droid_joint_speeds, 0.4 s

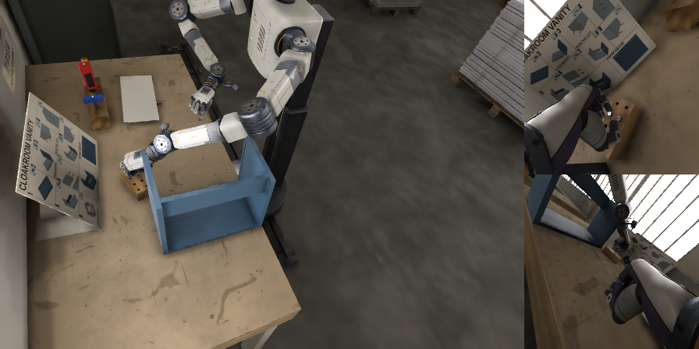R joints 66 29 -126 122 -32 -59 103, 369 39 914, 32 34 -88, 62 63 47, 0, tips 21 44 80, 17 46 124, 6 44 74, -10 40 66, -22 39 60. L joints 81 46 -115 76 60 -19 42, 672 289 918, 10 -3 -99, -96 27 -10, 9, tips 18 -30 106, 18 -64 108, 6 -43 75, -10 -41 66, -22 -39 60. Torso joints 816. Base. Camera 667 1101 1888, -35 -54 -76, -92 37 16

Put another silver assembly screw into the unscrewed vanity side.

[0.00, 0.00, 0.00, 0.00, 0.00, 0.00, 0.00, 1.00, 0.000, 0.000, 0.000, 0.000, 0.000, 0.000, 0.000, 0.000, 0.000, 0.000, 0.000, 0.000, 0.000, 0.000, 0.000, -0.13, -0.07, 0.05, -0.11, -0.11, 0.04, 0.06, 0.90, 0.000, 0.000, 0.000, 0.000, 0.000, 0.000, 0.000, 0.000, 0.000, 0.000, 0.000, 0.000, 0.000, 0.000, 0.000, 0.000, 0.000, 0.000, 0.000]
